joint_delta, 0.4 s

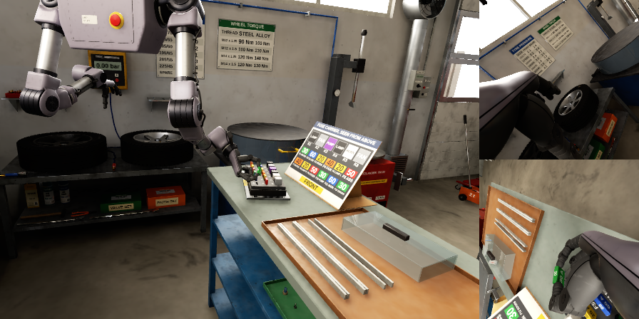R joints -26 7 88 -39 -90 -100, 126 -495 116, 3 -99 -16, -59 11 -80, 14, tips 14 26 108, 22 64 110, 5 45 63, -12 43 56, -28 40 51. L joints -25 5 135 0 -45 -2, 408 288 310, 47 8 -88, -88 10 -46, 96, tips 15 12 123, 26 -105 124, 5 -106 125, -16 -106 122, -40 -102 103. Torso joints 714. Base. Camera -1002 -587 508, 94 15 -29, 17 -98 5

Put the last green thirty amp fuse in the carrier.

R510491486480490320486t502509497i499490496m500500500r500500500l500500501 B500500500
